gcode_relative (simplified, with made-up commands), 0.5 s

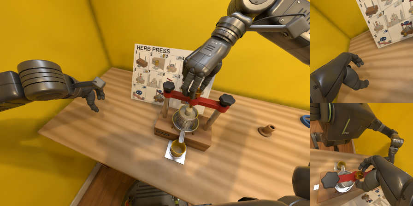R 339 -155 261, 0 -1 -100, -49 87 -1, 35, tips 15 21 125, 24 71 125, 6 72 125, -10 40 66, -21 39 60. L 420 201 143, 0 0 -100, -100 0 0, 52, tips 15 -13 125, 24 -80 126, 7 -80 125, -10 -40 66, -22 -40 60. Base. Head -5 45. Camera 105 -7 488, 65 -6 -76, -8 -100 1

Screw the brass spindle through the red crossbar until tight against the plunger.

T1 G91 G1 X0.8 Y0.9 Z0.7 A0.1 B0.2 C28.9 S35.4
T2 G91 G1 X0.6 Y1.3 Z-0.5
